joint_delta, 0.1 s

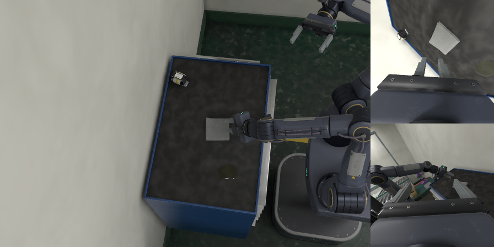R joints -17 -29 -48 105 47 93 104, 272 -303 328, 45 89 -7, 84 -44 -32, 110. L joints 97 -50 103 103 64 33 10, 527 -22 133, 64 -28 -72, -34 74 -59, 30. Torso joints 517. Camera 471 589 1667, 14 -36 -92, -98 -16 -8

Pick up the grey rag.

L544439523416427549453500
